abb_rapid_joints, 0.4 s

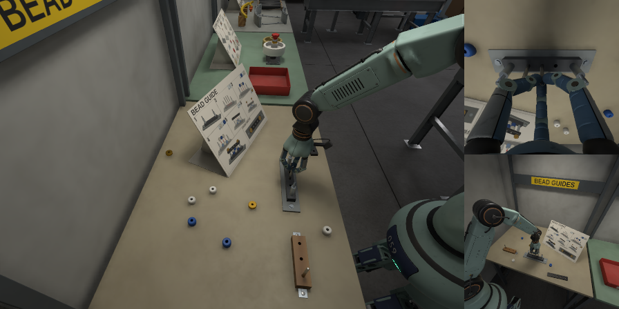R joints 31 22 111 6 41 -92, 379 -233 93, 0 0 -100, 55 84 0, 3, tips 0 -9 146, 9 5 146, -8 5 146. Torso joints 274. Base. Camera 568 314 703, 3 -70 -71, -100 -4 -1
MoveAbsJ [30.8,21.5,110.7,6.2,40.9,-92.2], vmax, fine, tool0;
g_MoveTo 3.1;
Set_thumb [0.0,-8.7,146.0];
Set_index [9.3,5.1,145.8];
Set_middle [-8.2,4.5,146.2];
Set_torso [273.9];
Set_base [0.0,0.0,0.0];

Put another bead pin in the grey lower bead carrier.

MoveAbsJ [30.7,22.4,111.2,6.4,39.4,-92.4], vmax, fine, tool0;
g_MoveTo 0.0;
Set_thumb [0.0,-1.9,142.4];
Set_index [0.0,0.0,140.3];
Set_middle [1.8,-1.0,140.2];
